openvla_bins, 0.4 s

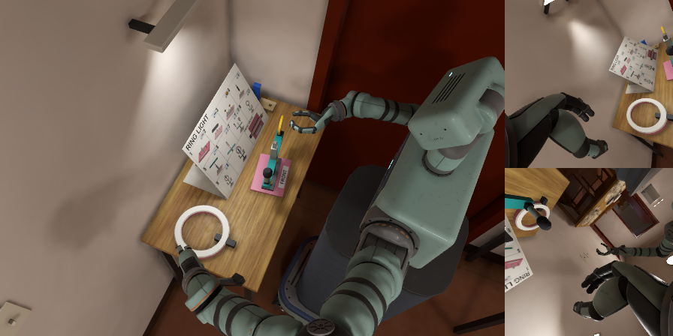R 130 -150 1200, -97 -23 12, -26 84 -47, 24, tips 13 21 105, 20 58 106, 6 57 105. L -148 237 962, -11 36 93, 55 80 -24, 43, tips 13 -11 104, 20 -67 105, 5 -68 105. Base. Camera 1364, 1 -49 -87

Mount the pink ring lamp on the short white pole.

128 143 156 127 129 127 76 128 128 128 128 128 128 128 128 128 128 144 156 128 128 128 139 128 128 128 128 128 128 128 128 128 128 128 128
